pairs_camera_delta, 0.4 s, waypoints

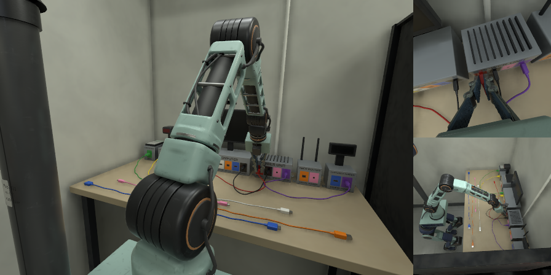R 237 136 916, 18 76 62, 92 9 -37, 11. Base. Camera 363, 2 -98 -19

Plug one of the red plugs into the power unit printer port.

position x=+0 y=-1 z=+0 rotation rx=-0.4 ry=+0.4 rz=+0.3 grip=+15 | base forward=+0 left=+0 turn_left=+0.0
